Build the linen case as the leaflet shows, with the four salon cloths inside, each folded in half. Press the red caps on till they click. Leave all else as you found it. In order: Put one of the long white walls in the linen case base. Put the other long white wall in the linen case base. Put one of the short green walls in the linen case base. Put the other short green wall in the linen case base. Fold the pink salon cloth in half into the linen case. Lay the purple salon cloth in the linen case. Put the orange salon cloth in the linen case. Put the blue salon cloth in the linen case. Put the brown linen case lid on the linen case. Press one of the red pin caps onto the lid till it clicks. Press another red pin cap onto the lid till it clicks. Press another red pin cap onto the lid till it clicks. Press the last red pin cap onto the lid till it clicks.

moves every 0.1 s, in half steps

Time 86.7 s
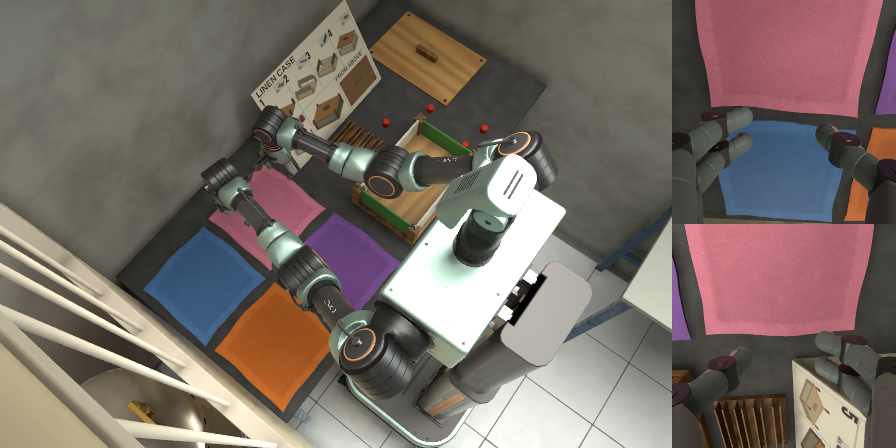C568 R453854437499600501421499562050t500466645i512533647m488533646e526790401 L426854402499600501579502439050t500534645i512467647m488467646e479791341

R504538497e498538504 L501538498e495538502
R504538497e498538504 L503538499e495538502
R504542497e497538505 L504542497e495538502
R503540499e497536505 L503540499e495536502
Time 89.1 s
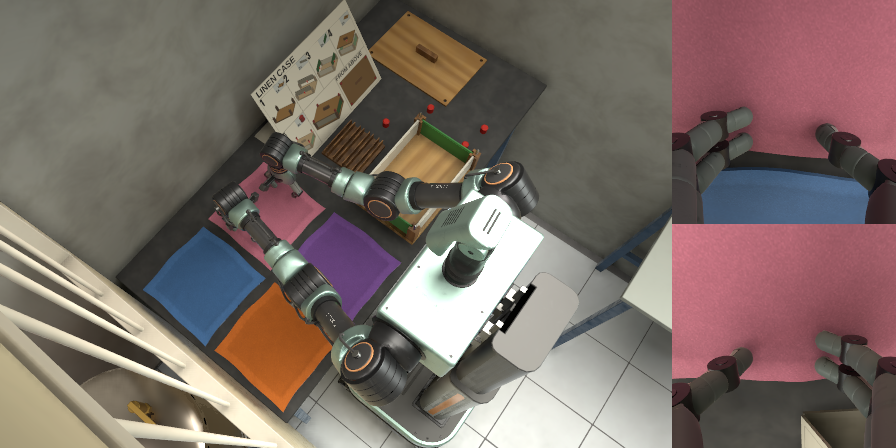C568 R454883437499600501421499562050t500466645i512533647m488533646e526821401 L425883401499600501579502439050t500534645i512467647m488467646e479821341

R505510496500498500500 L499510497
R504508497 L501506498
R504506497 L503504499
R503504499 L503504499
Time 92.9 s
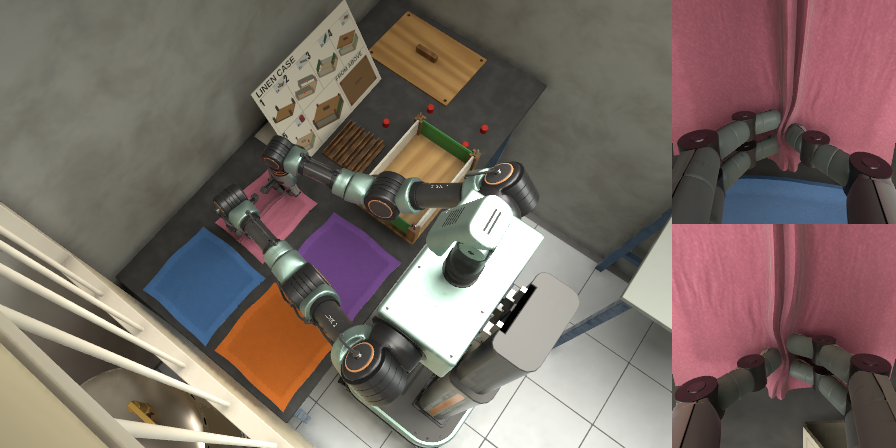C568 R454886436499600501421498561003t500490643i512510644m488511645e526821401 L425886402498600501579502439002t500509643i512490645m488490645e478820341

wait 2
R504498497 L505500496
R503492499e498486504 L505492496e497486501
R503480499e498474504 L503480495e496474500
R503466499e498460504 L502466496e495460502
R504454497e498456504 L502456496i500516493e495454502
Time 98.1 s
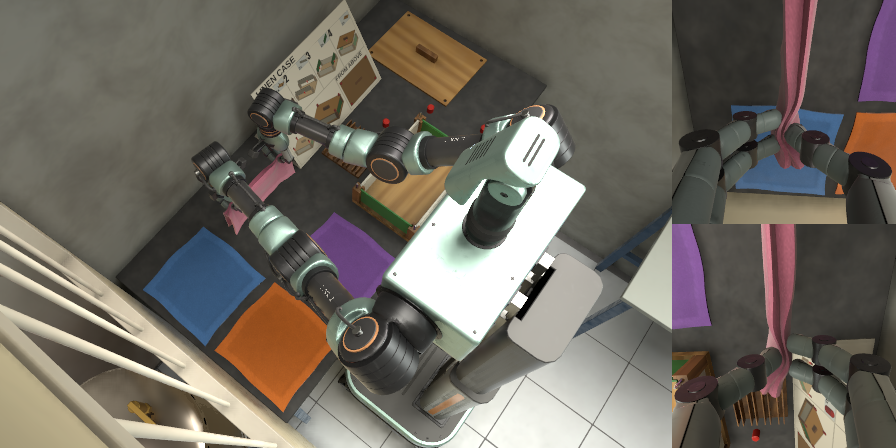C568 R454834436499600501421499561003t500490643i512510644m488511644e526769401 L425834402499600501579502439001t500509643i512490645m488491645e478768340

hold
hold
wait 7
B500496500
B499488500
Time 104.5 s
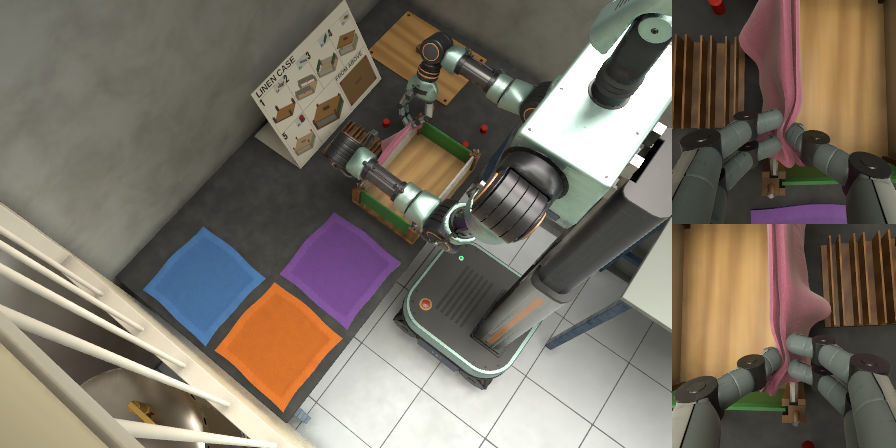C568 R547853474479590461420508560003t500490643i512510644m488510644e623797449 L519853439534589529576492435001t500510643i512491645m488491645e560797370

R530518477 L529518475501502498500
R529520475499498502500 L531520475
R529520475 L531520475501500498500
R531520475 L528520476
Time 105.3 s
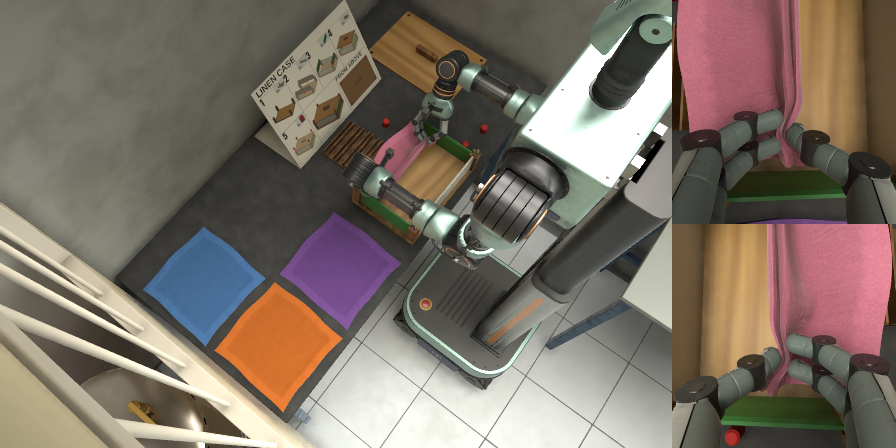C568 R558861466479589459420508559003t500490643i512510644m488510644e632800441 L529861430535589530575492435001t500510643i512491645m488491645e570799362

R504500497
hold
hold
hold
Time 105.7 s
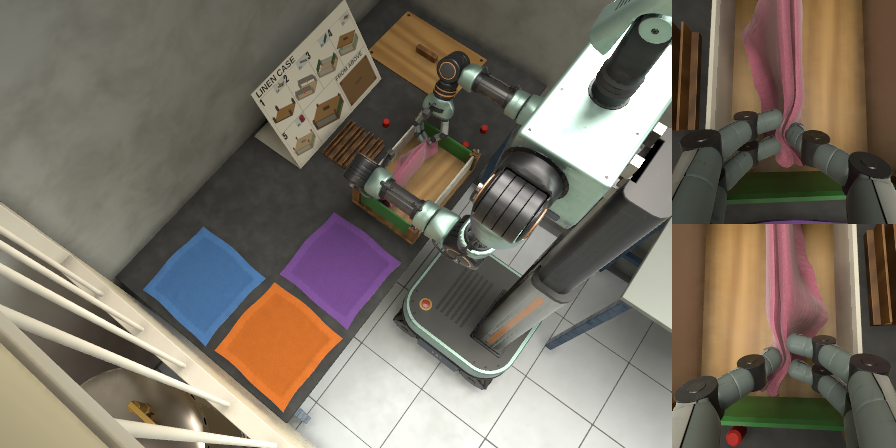C568 R558861466479589459420508559003t500490643i512510644m488510644e633800441 L529861430535589530575492435001t500510643i512491645m488491645e570799362

hold
R501494498 L501494498
R500492500 L501490498
R499486502 L500486500
R499482502 L499482502
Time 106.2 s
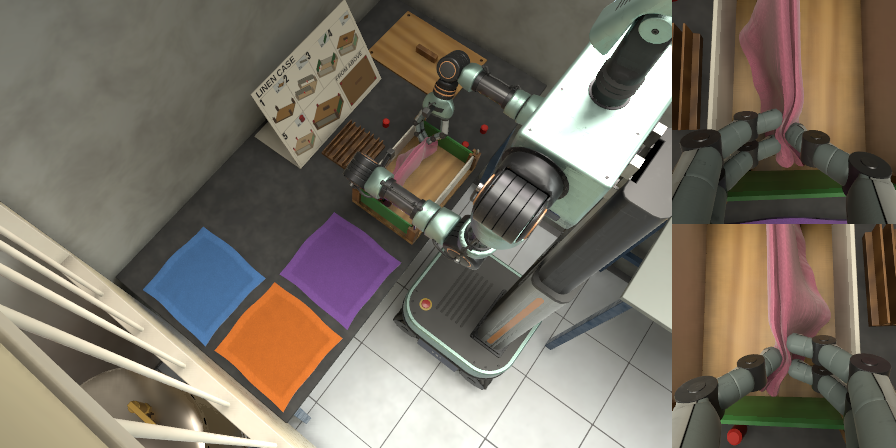C568 R558860466479589459420508559003t500490643i512510644m488510644e633800441 L529860430535589530575492435001t500510643i512491645m488491645e570799362

R499480502 L497480501
R500480500 L497480501
R499480502 L497482501
R497482501 L496482503
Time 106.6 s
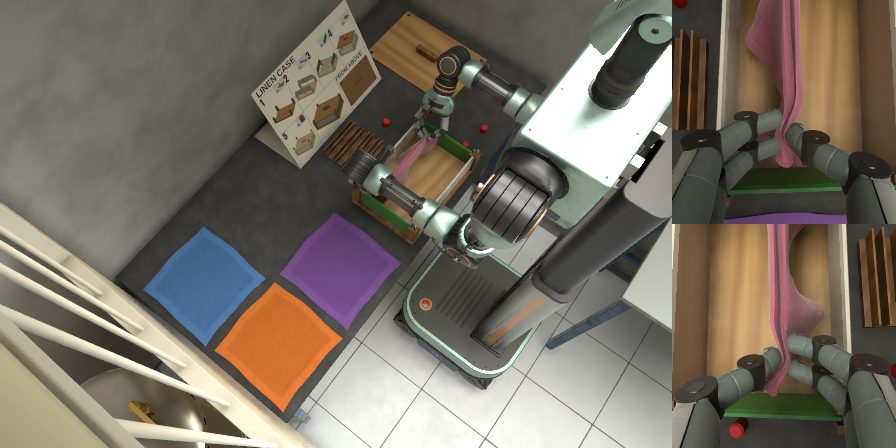C568 R557856466479589459420508559003t500490643i512510644m488510644e632800441 L529856431535589530575492435001t500510643i512491645m488491645e570799363

R493488505 L493486505
R488492510 L489492508
R487496511 L488496510
R488496510 L488496510
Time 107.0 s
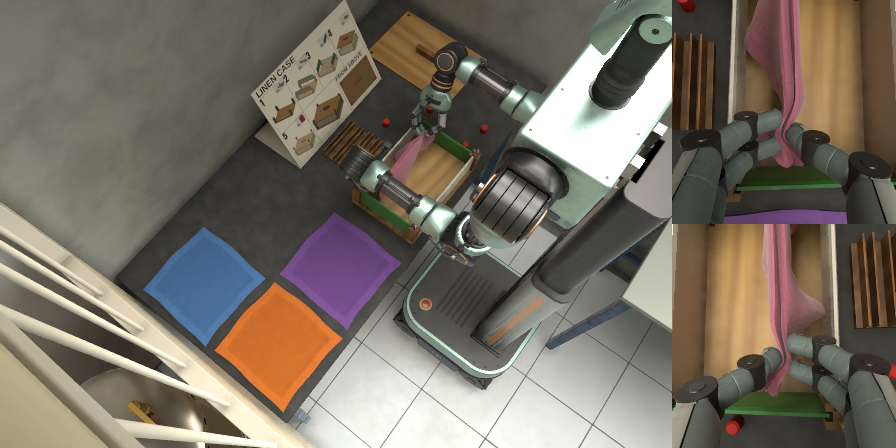C568 R555855468479589459420508559003t500490643i512510644m488510644e630799442 L527855432535589530575492435001t500510643i512491645m488491645e568799364

R488496510 L486494509
R488496510 L486496509
R488496510 L488496510
R487494511 L488496510
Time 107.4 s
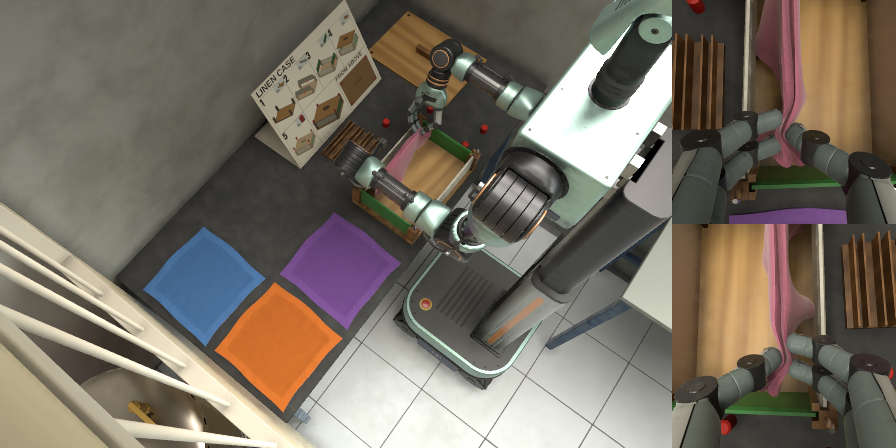C568 R553854470479589459420508559003t500490643i512510644m488510644e627799445 L524854434535589530575492435001t500510643i512491645m488491645e564798366

R491496509 L491496509
R495496506 L493496505
hold
hold
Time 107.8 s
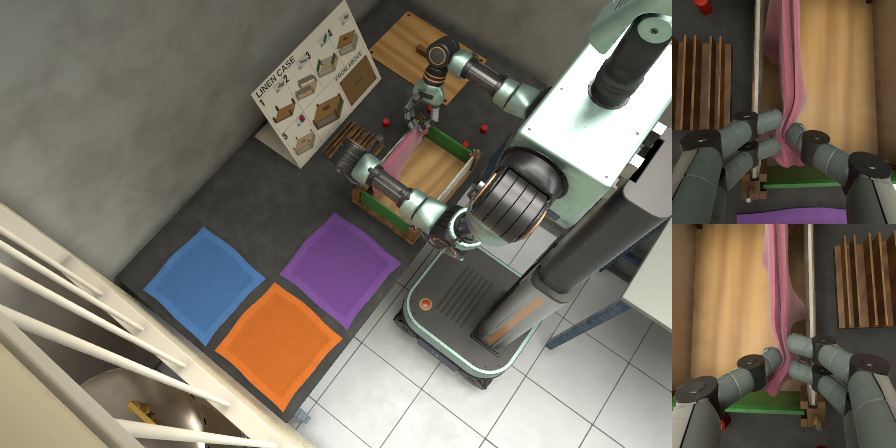C568 R550854472479589459420508559003t500490643i512510644m488510644e626798447 L522854436535589530575492435001t500510643i512491645m488491645e563798368

hold
hold
hold
hold
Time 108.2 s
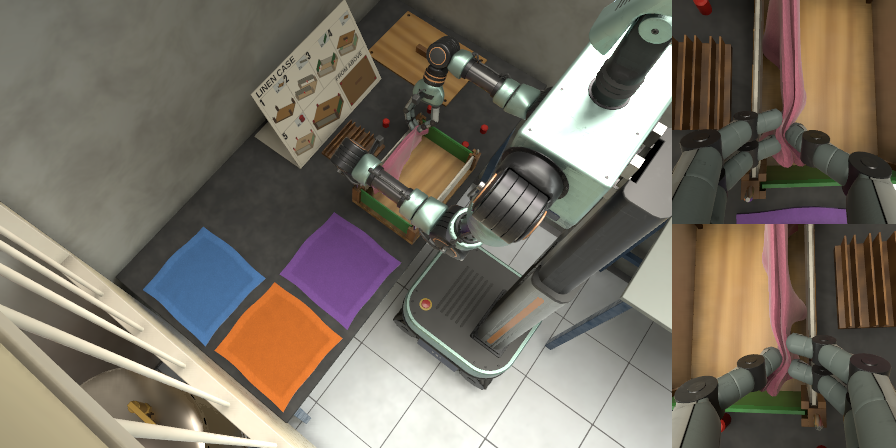C568 R551854472479589459420508559003t500490643i512510644m488510644e626798447 L522854436535589530575492435001t500510643i512491645m488491645e563798367

hold
hold
hold
R501502498 L501502498
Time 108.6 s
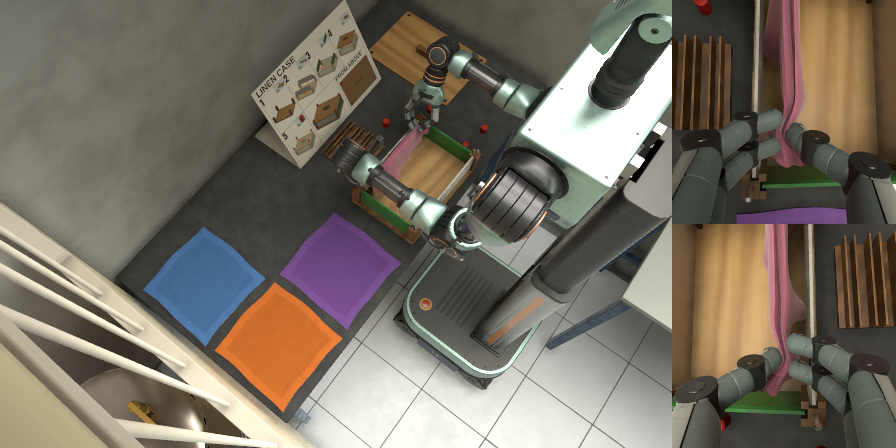C568 R550854472479589459420508559003t500490643i512510644m488510644e626798447 L522854436535589530575492435001t500510643i512491645m488491645e563798367

R503508499 L503508499
R504514497 L504514497
R505516496 L505516496
R509514491 L509514491
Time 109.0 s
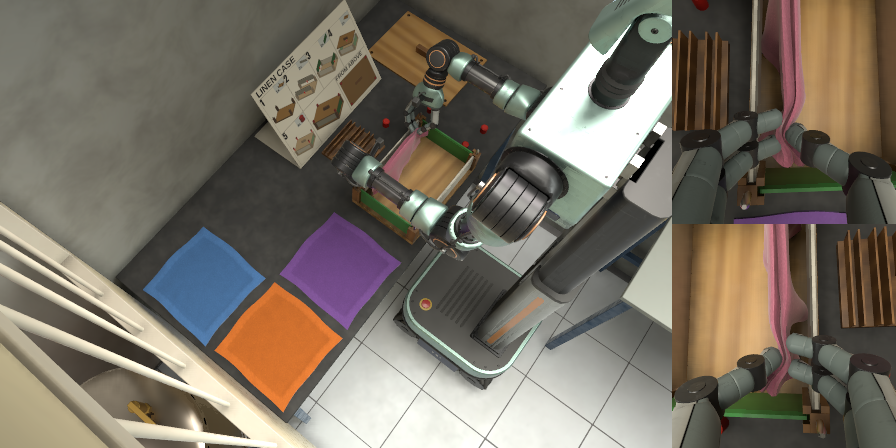C568 R551857471479589459420508559003t500490643i512510644m488510644e626798447 L522857436535589530575492435001t500510643i512491645m488491645e563798367

R514508489 L513508489
R518504487 L516504486
R518504487 L519504485
R516504486 L519504485
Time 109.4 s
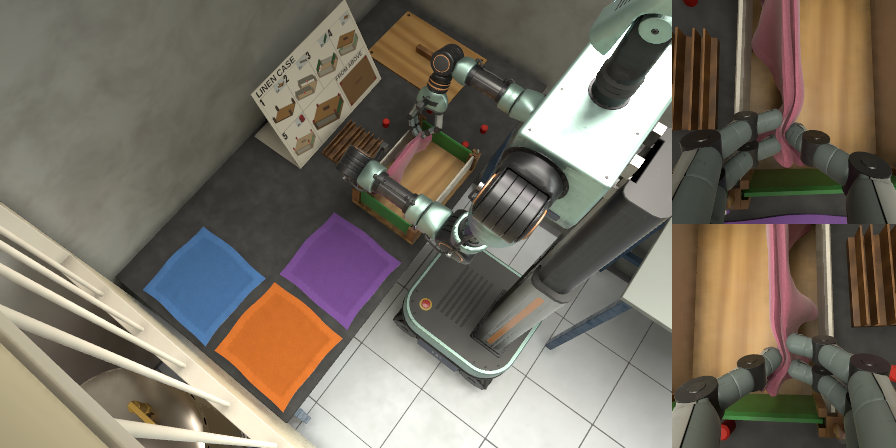C568 R554858469479589459420508559003t500490643i512510644m488510644e629799444 L525858433535589530575492435001t500510643i512491645m488491645e566799365

R516504486 L516504486
R519506485 L516506486
R518506487 L516506486
R518508487 L517508484
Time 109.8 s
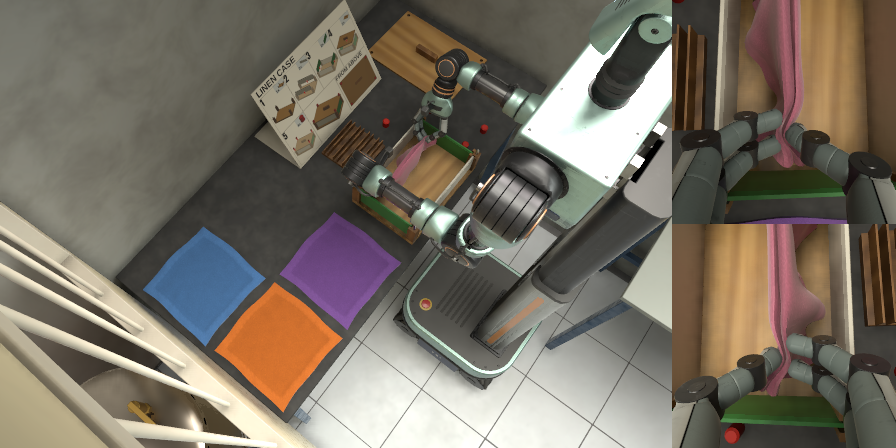C568 R557860466479589459420508559003t500490643i512510644m488510644e632799441 L529860430535589530575492435001t500510643i512491645m488491645e569799363

R515508488498498499500 L516508486499502497500
R516508486 L515508488
R516508486 L515508488
R515508488499498497500 L516508486498500499500t500479488
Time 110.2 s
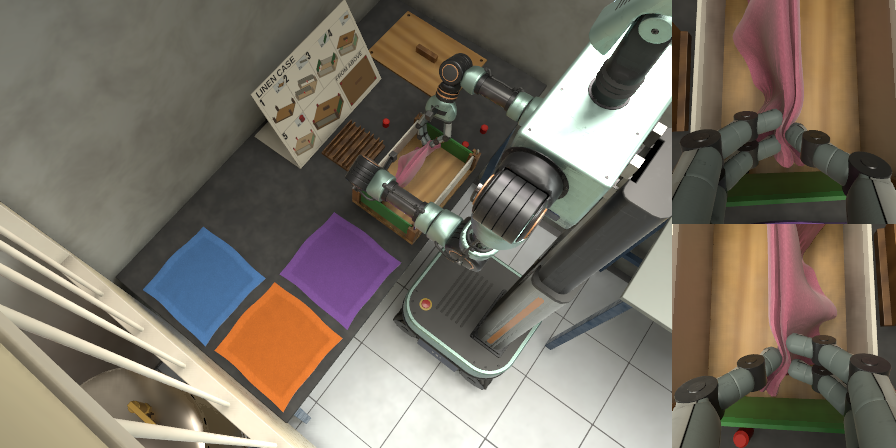C568 R560862464480589458419509559003t500490643i512510644m488510644e634800439 L532862428537588529575491434001t500510643i512491645m488491645e571799361

R515508488 L516508486498502499500
R515510488496498498500 L514510487497502496500
R515510488 L514510487
R514512489499498497500 L513512489499502497500
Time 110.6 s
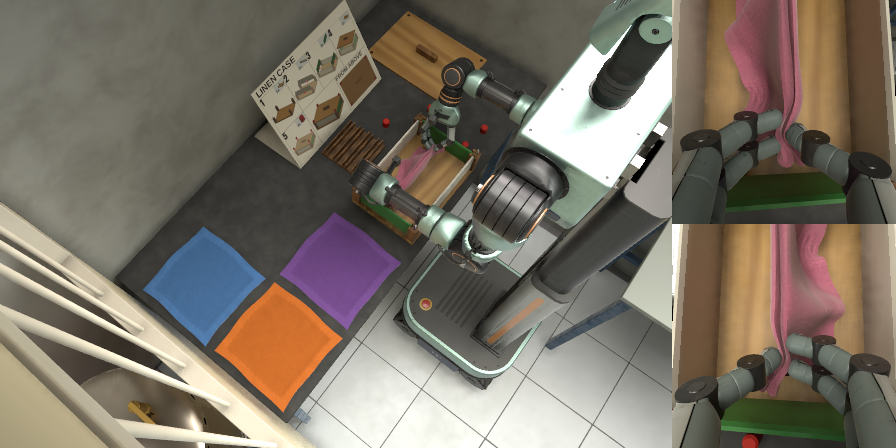C568 R563864461482588457419512557003t500490643i512510644m488510644e636800438 L535864426538588527574488434001t500510643i512491645m488491645e573800360

R514512489499498497500 L514512489498502499500
R515512488 L514512487496502498500
R514512489498498499500 L515512488
R514512489497498496500 L515512488499502497500
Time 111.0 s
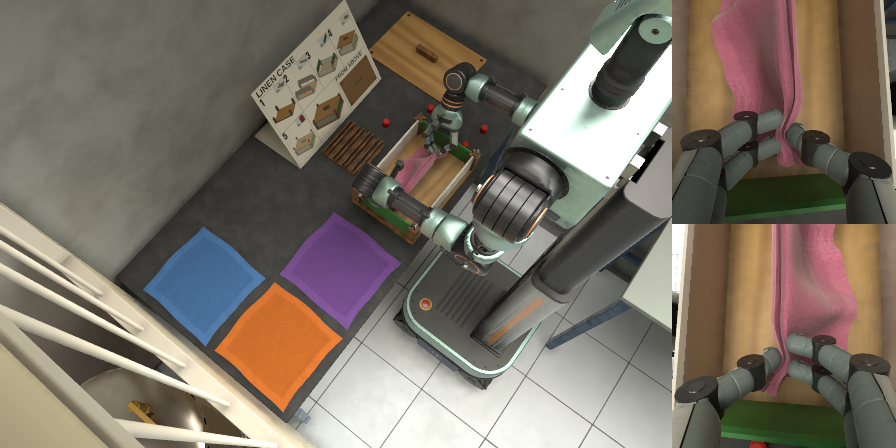C568 R566867459484588456418513556003t500490643i512510644m488510644e637800437 L538867423540588525573487433001t500510643i512491645m488491645e574800359

R514512489 L515512488499502497500
R514512489497498496500 L513512489497502496500
R513512489 L513512489
R513514489499498497500 L510514489497502496500
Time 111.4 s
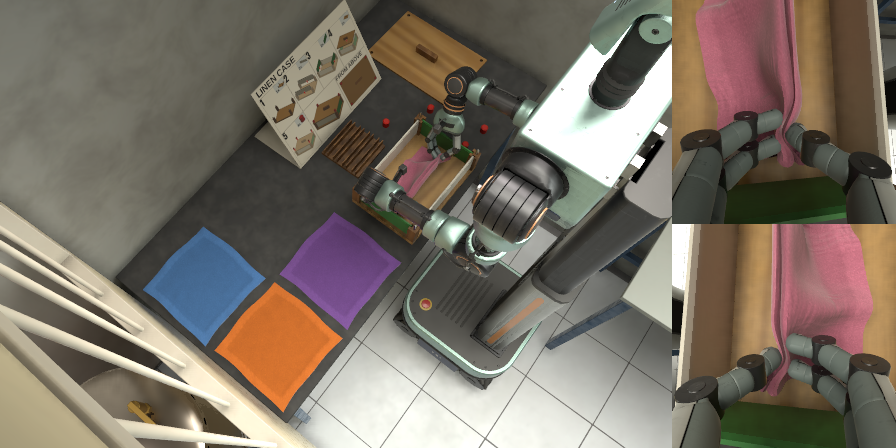C568 R568870457486588454418516555003t500490643i512510644m488510644e638800437 L540870422542588524572484432001t500510643i512491645m488491645e575800358

R513514489499498497500 L512514490
R512514490497498496500 L512514490496502498500
R511516492497498496500 L512516490496502498500
R511516492497498496500 L512516490496502498500
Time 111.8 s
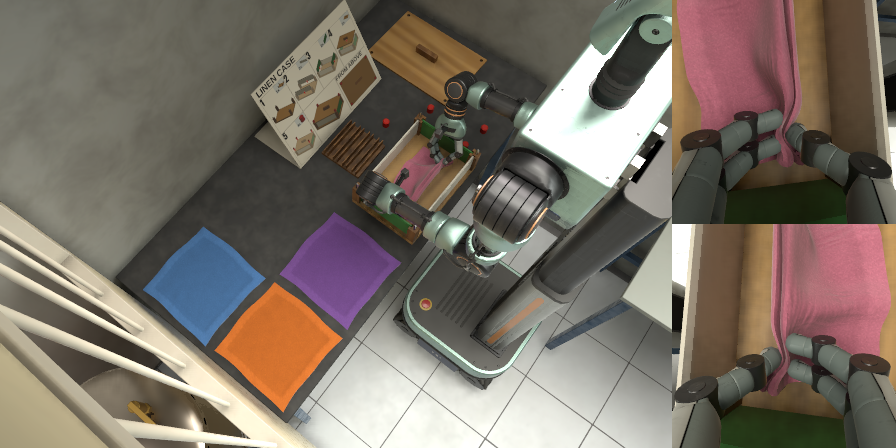C568 R571874455489587453418519554003t500490643i512510644m488510644e638800436 L543874420544587521570481432001t500510644i512491645m488492645e575800358

R512516490497498496500 L511514492497502496500
R511514492497498496500 L512514490497502496500
R511514492498496495500 L509516491495502497500
R508512493 L509514491496502498500
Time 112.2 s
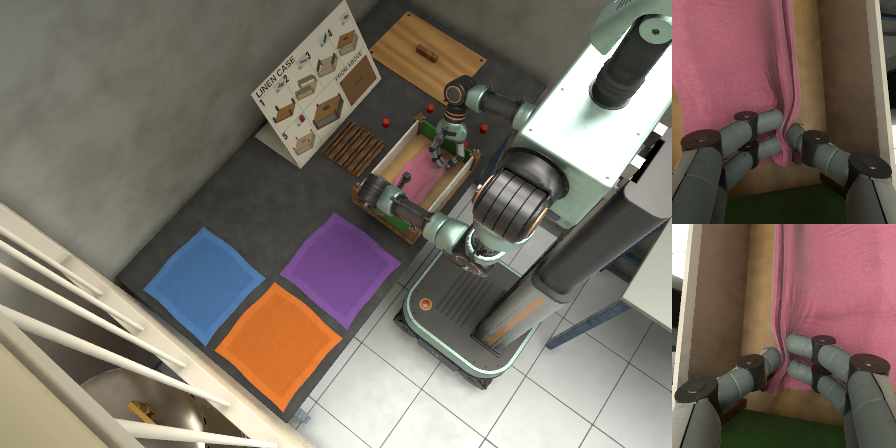C568 R573877454493587451418523552003t500490643i512510644m488510644e637800437 L544877418546587518569478431001t500510644i512491645m488492645e575800358

R508508493499498497500 L507508495496502498500
R506504497 L505504496
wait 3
Rt500518491i500487495m500487495 Lt500481490i500513494m500513494
Rt500506497i500497499m500497499 Lt500493496i500503498m500503498
Rt500493501i500508502m500508502 Lt500508501i500491501m500491501
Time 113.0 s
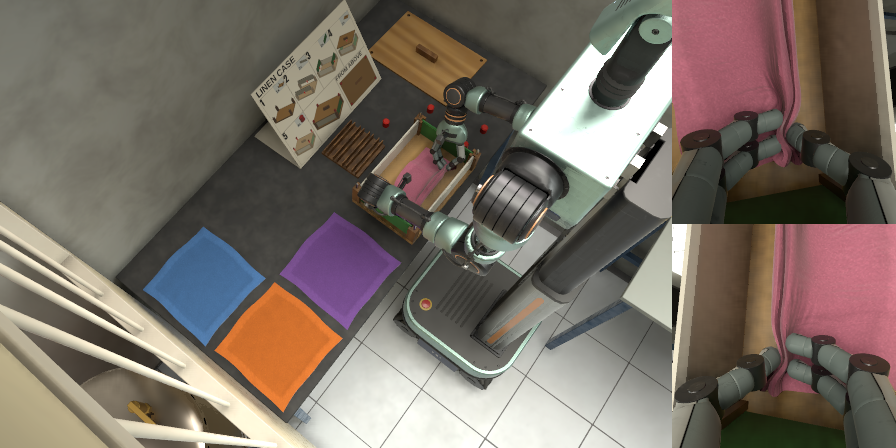C568 R574878453494587451418523552003t500489644i512510645m488510644e637800437 L545878418546587517569477431002t500510644i512491645m488491645e574800359

Rt500488502i500512502m500512502 Lt500513502i500487502m500487502
Rt500487502i500513502m500514503 Lt500514502i500487501m500485502
Rt500491501i500508501m500512502 Li500492501m500487502
Rt500497500i500503500m500509501 Lt500503500i500497500m500488502
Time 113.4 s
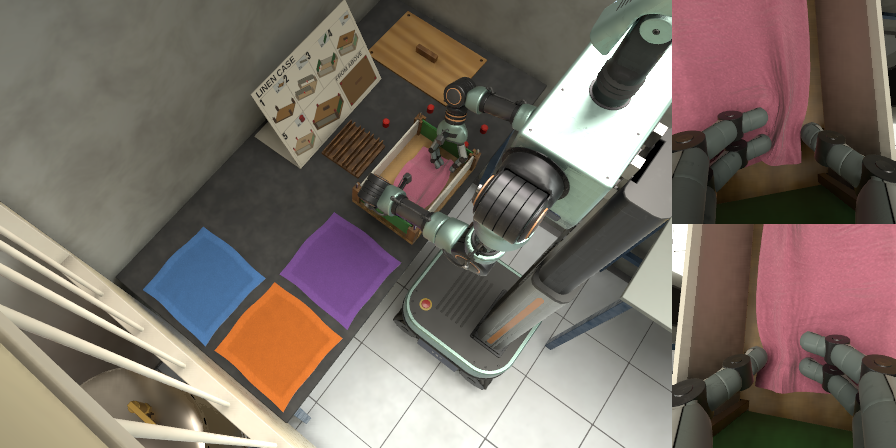C568 R574878453494587451418523552027t500477646i512522647m488521646e637800437 L545878417547587517568477431026t500523645i512478646m488481645e574800359

Rm500507501 Lm500490502
Rt500501500 Lt500499500m500491502
Lm500491502
hold
Rm500503501 Lm500492503
Lm500492503
hold
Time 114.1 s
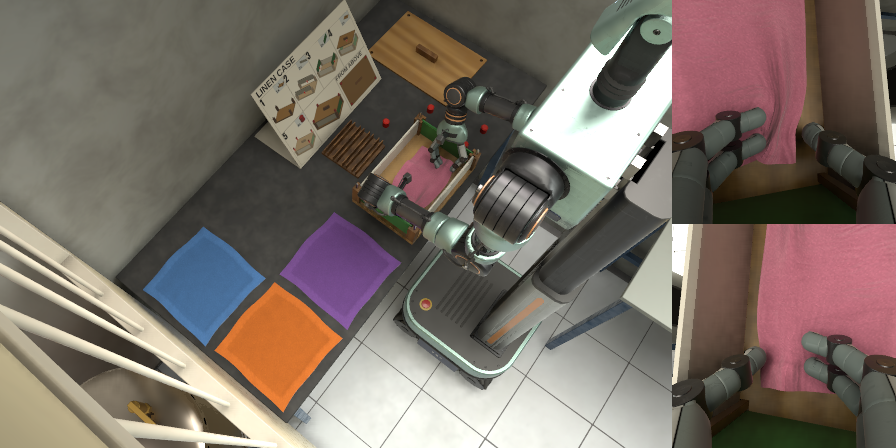C568 R574878453494587451418523552029t500477645i512522646m488524646e637800437 L545878417546587517569477431028t500523645i512478646m488478646e574800359

Rm500502501
R501498498 L500498500
R500492500 L500494500502500501500
R498484499m500501501 L500486500
R498476499501502503500 L500478500503500499500
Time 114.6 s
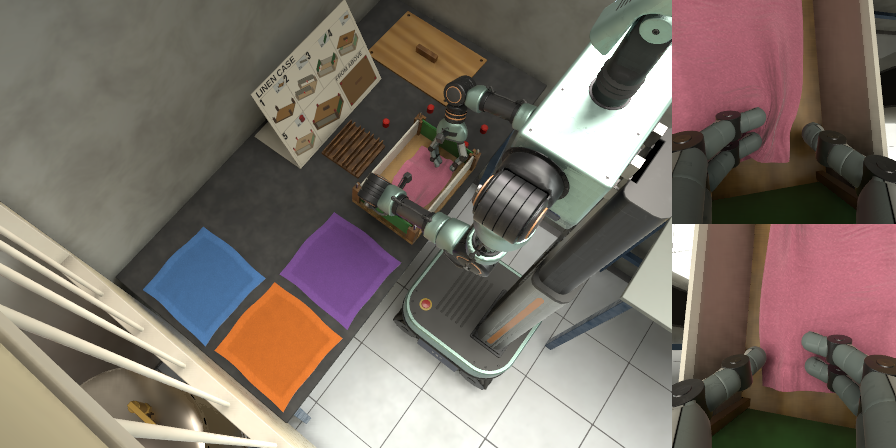C568 R573876453494587451418523552029t500477645i512522646m488525647e637800437 L545876417546587517569477431031t500523645i512478646m488473648e575800358

R497466501502502505500m500499500 L496466503506498501500m500496501
R495456506503504508500m500497499 L493456505507496504500m500503499
R491450509503506511500 L491450509508494506500m500506498
R490446511505506512500 L489446512510494507500m500507498
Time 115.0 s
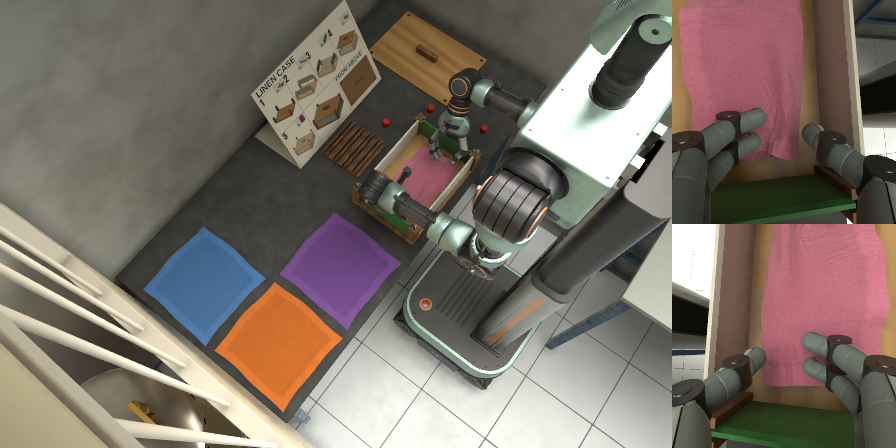C568 R571867455486587453418517555028t500477645i512522646m488523647e640800434 L543867419543587523571483432030t500523645i512478646m488475647e578800356

R480448517504506509500 L480448517510494507500
R467452525503504506500 L467452525508496506500
R454458537503502506500 L455458535504496505500
R446462544504502505500 L447462542503498504500
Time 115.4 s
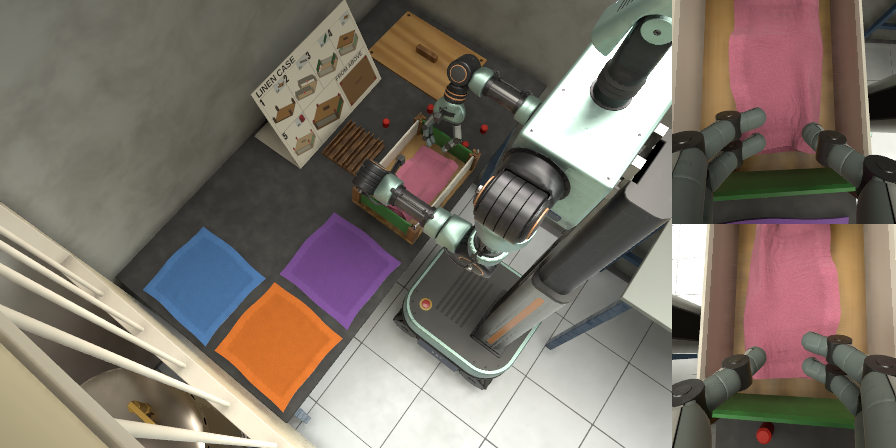C568 R565858460481588456419511557028t500477645i512522646m488522647e638800436 L537858424539588528574489433028t500523645i512478646m488478646e576800358

R442464547503504504500 L442464547503498504500
R443464545503502504500 L444464547503498504500
R445462546504502502500 L444462547
R445464546504502500500 L445464546500498504500
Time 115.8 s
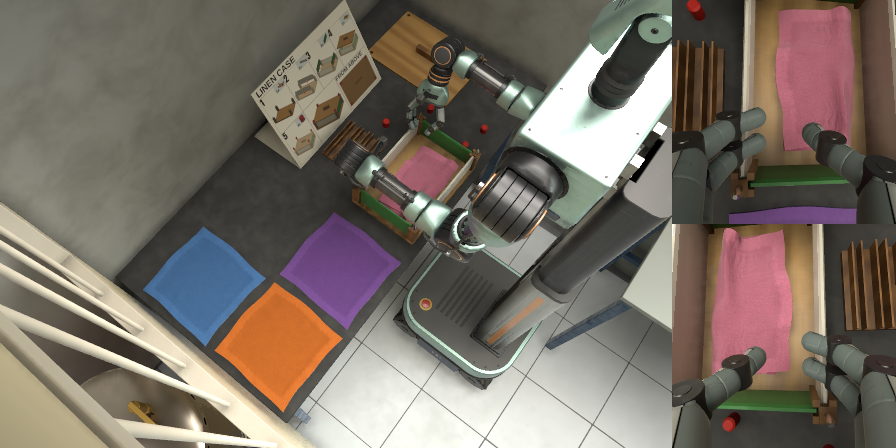C568 R552850471479588459420508559028t500477645i512522646m488522647e628799445 L523850435536588530575492434028t500523645i512478646m488478646e565798366

R443468545505502498500 L443466545497498505500
R440468546507502499500 L444468547497498505500
R440468546508500497500 L441468548496498507500
R442468547508500497500 L442470547495500509500
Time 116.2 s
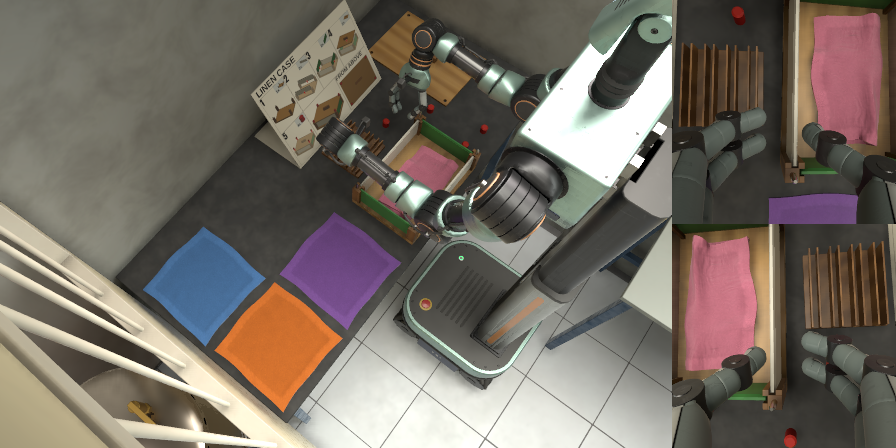C568 R539844480480591463420507560028t500477645i512522646m488522647e616795453 L511844445532591528576493435028t500523645i512478646m488478646e554794375

R446468544512502495500 L447468547493500510500
R449470541515502492500 L451470542489498512500
R449470537519502490500 L454468541487498516500
R449468537521502490500 L454468541485498519500
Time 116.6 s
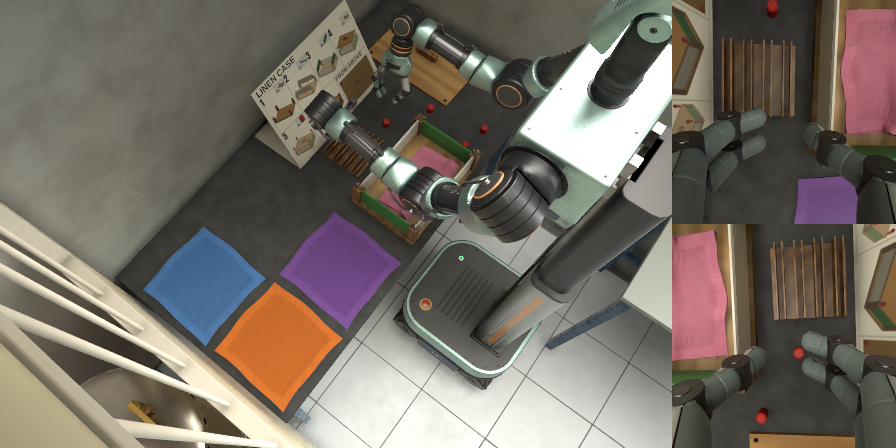C568 R528839489485595473421505562028t500477645i512522646m488522647e604787459 L500838454523595521577495436028t500523645i512478646m488478646e545787386

R452470536523500490500 L453470539485498519500
R452474531523500490500 L457474534484498521500
R455476526524500488500 L459476531484500523500
R456474524526502489500 L459474531484500523500
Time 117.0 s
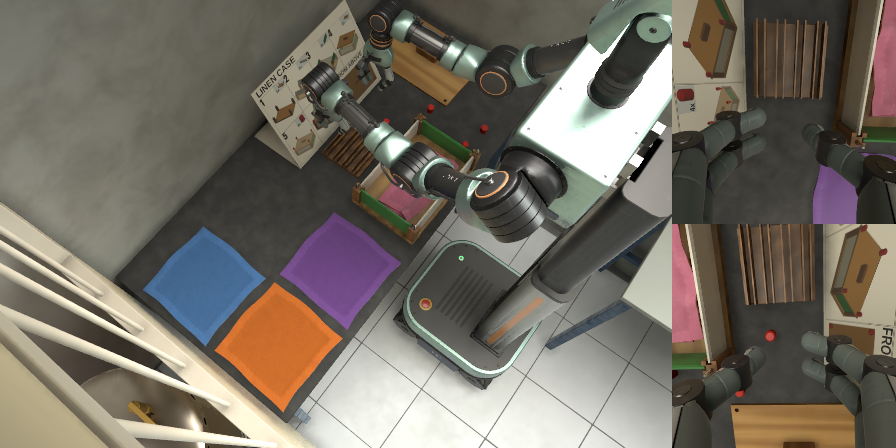C568 R518834497493599489422501562028t500477645i512522646m488522647e592778461 L490834461509599509578499437028t500523645i512478646m488478646e540778396

R461476523523502490500 L464476526484500521500
R469482516518500491500 L472482519487498516500
R481486510513500493500 L485488512492498512500
L494494503497500505500
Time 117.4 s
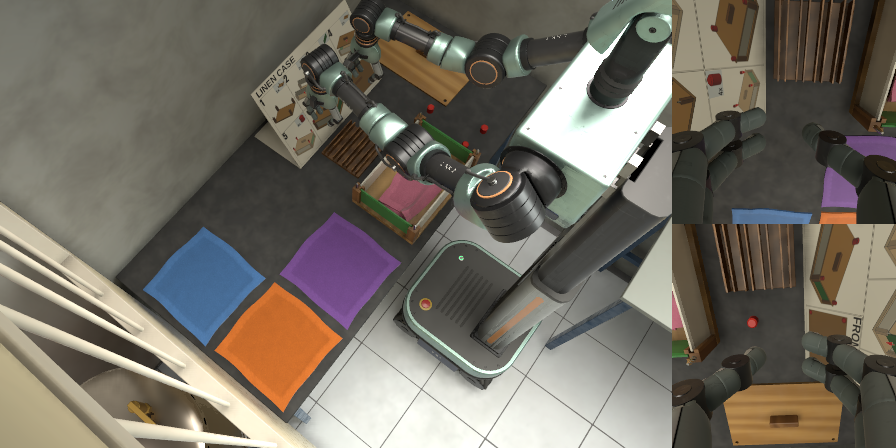C568 R512831500499600501422499563028t500477645i512522646m488522647e584769463 L484831465499600501578502438028t500523645i512478646m488478646e536769403

hold
hold
R504498497
hold
B500501500
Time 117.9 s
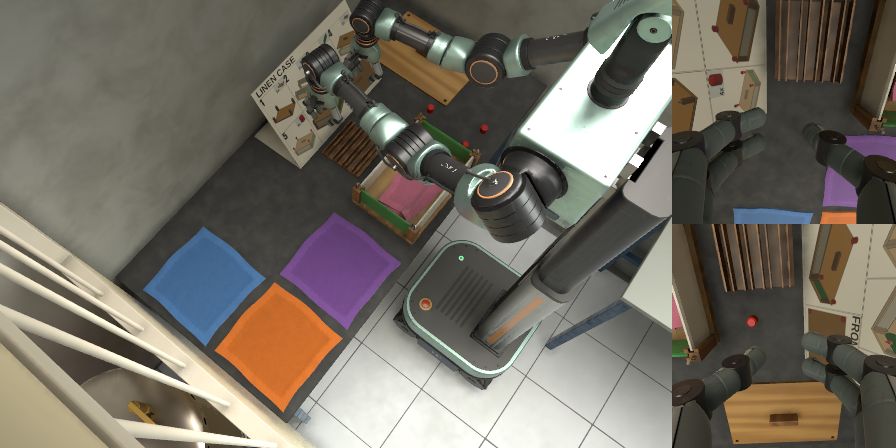C568 R512831500499600501422499563028t500477645i512522646m488522647e584769463 L484831465499600501578502438028t500523645i512478646m488478646e536769403

B500507500
L502496496 B500519500
B499533500
B499546501
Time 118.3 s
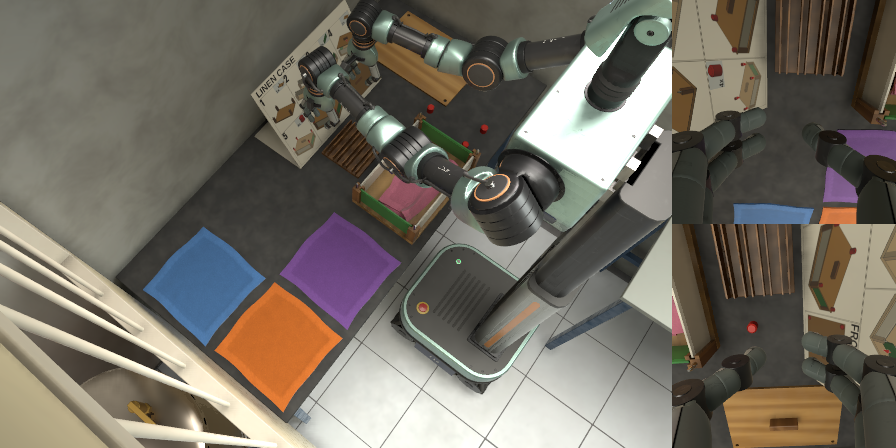C568 R509831497499600500422499563028t500477645i512522646m488522647e580769457 L481831461498600501578502438028t500523645i512478646m488478646e532769397

B498556501
B499564502
B498566501
B499564501
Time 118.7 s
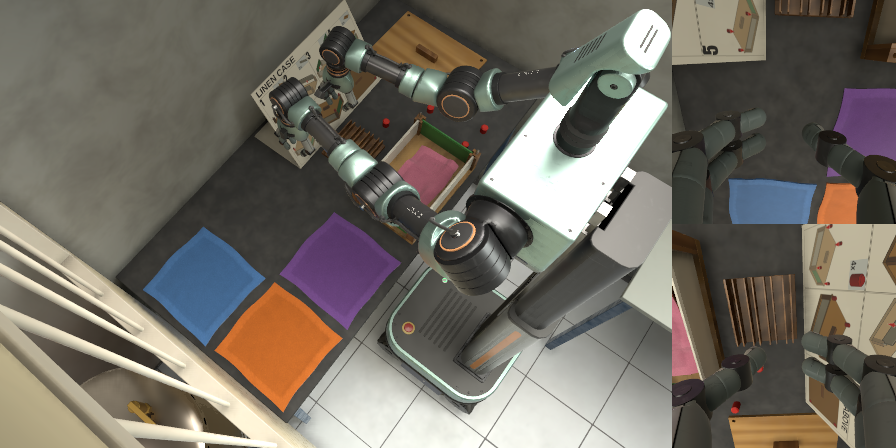C568 R492830474499600501422499562028t500477645i512522646m488522647e564769437 L464831438499600501578502438028t500523645i512478646m488478646e517769377

B499559501
B499552501
B499543501
B499531501
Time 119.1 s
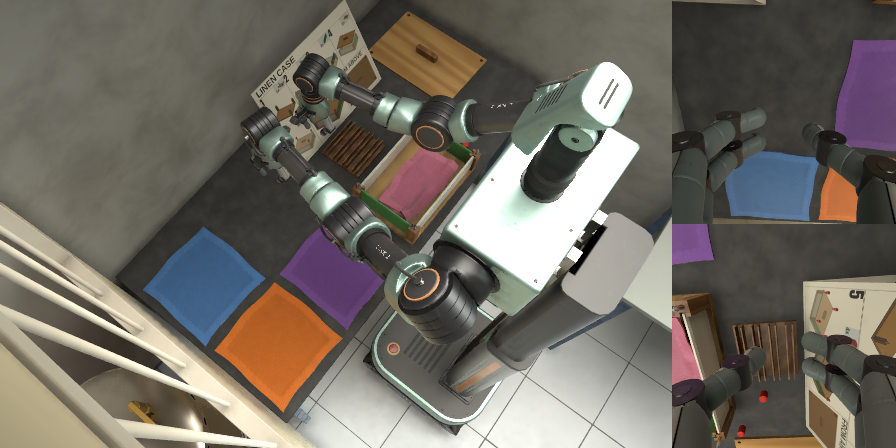C568 R478831456499600501422499562028t500477645i512522646m488522647e551769419 L450831421499600502579502438028t500523645i512478646m488478646e504769359

B499517501
B497507500
B490504500
B478508500
